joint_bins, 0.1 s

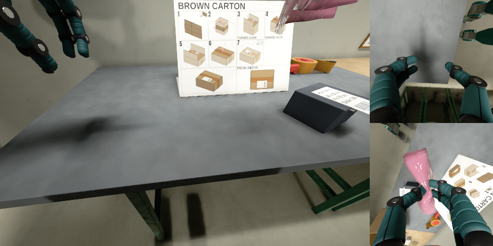R joints 124 79 -88 111 114 -86 24, 427 -215 342, 14 6 -99, 83 54 15, 0, tips 0 -16 144, 12 2 145, -12 2 145. L joints 104 61 -84 111 101 -81 71, 427 144 191, 1 0 -100, -100 -1 -1, 56, tips 0 37 146, 12 -36 146, -12 -36 147. Torso joints 474. Base. Head -7 40. Camera 192 -10 235, 76 -9 -65, -12 -99 0

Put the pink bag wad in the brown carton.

126 137 128 128 127 126 127 0 128 128 128 128 128 128 128 128 128 128 128 128 128 128 128 128 113 128 128 128 128 128 128 128 128 128 128 128 128 128 128 128
